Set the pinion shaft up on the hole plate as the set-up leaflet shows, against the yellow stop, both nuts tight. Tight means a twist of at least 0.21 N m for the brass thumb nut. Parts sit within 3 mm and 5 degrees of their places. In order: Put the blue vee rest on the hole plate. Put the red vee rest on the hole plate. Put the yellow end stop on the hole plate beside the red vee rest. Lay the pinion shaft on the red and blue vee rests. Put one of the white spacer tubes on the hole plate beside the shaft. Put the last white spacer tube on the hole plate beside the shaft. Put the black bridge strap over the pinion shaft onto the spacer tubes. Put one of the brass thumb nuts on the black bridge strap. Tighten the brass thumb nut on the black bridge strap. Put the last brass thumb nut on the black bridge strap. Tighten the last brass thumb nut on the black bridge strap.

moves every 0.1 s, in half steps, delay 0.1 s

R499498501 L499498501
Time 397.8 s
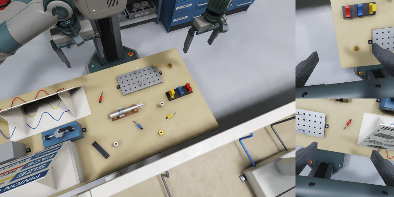C568 R448655353500600500408500461128e373626340 L574667385500600500408500461128e606636454

R482496503496504499500e478488507
R455492506490510496500e438468522
R425488509483516495500e398448540
R404484511480520493500e374440557
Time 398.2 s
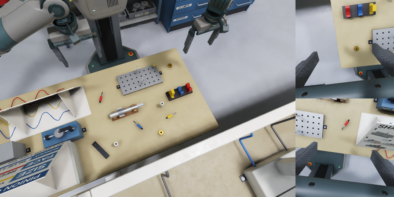C568 R443655354501600495406499465128e365621343 L574668385500600500408500461128e606636454

R394482511477522493500e367442569
R392482511477522493500e364450578
R400484510478522494500e378460577
R413486508481518494500e402476568
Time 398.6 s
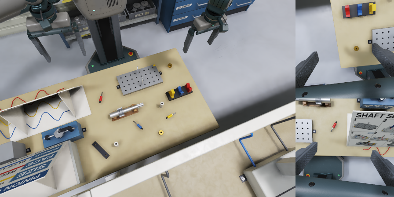C568 R426652355504598482403499477128e344612355 L574667385500600500408500461128e606636454

R437490508487514497500
hold
hold
R496498502
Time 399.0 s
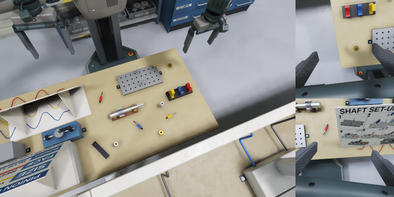C568 R418651356504597476402500482128e335611361 L573667385500600500408500461128e606636454

hold
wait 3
R499498504
R499496504
hold
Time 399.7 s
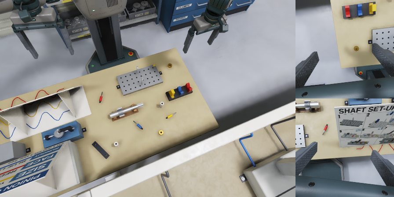C568 R418651356504597476402500483128e335611361 L574667385500600500408500461128e606636454

hold
hold
L497502500500500500460
L492526485500500500460e498498496
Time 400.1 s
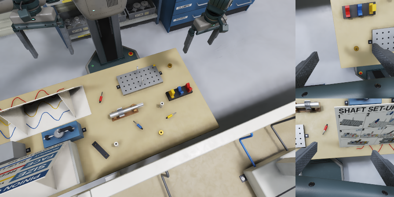C568 R417651356504597476402500483128e335611361 L574667385500600500408500461107e606636454

L487552467500502500460e495488490
L483580450500502500460e492484482
L481596440499502499460e487490470
L481604435499500499490e485514460
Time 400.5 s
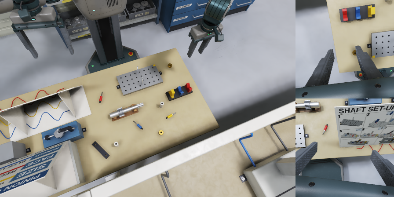C568 R417650356504597476402500483128e335611361 L571678378500600501408500461043e605634452

L479606433e482534452
L478608432497502500500e478548446
L478610432e474552442
L478610432e471552442
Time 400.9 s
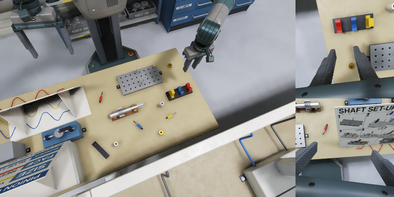C568 R417651356504597476402500483128e335610361 L568696366500600500407500462042e601640443

L478606435
L480594442497502500500
L483576453
L490550469
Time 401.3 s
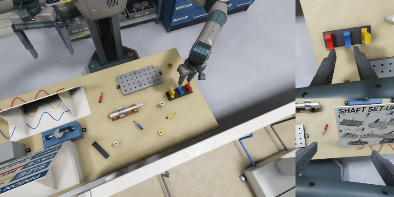C568 R417651356504597476402500483128e335611361 L565711357500600500407500463042e598646437

L495524485
hold
hold
L500498503500500500500
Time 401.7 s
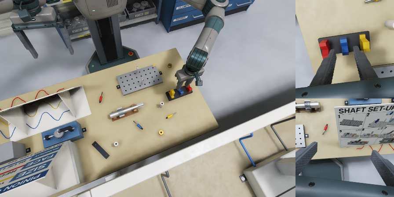C568 R417651356504597476402500483128e335611362 L564715354500600500407500463042e596649434

hold
L500510503
L501532501500502500500
L501550501
L501558501
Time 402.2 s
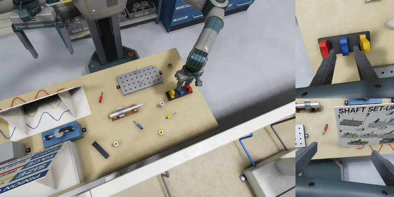C568 R417651356504597476402500483128e335611362 L564718354500600500407500464042e595651433

L500554500
L499548501
L499538501500500500500
L500526503
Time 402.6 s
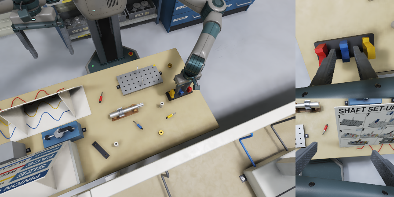C568 R417651356504597476402500483128e335611362 L564727354500600500407500464042e595656433

L500514503
hold
hold
hold
